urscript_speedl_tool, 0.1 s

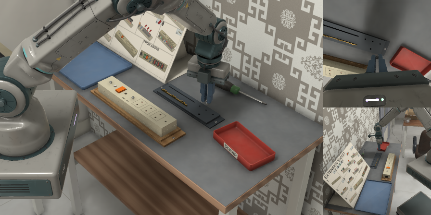R 120 866 1194, 0 100 0, 90 0 -43, 8. Base. Camera 951, -1 60 80, 100 1 0

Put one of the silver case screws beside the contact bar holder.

speedl(in_tool([0.044, 0.026, 0.109, -0.07, 0.00, 0.82]), a=5)
rq_move(255)
set_base([0.000, 0.000, 0.00])
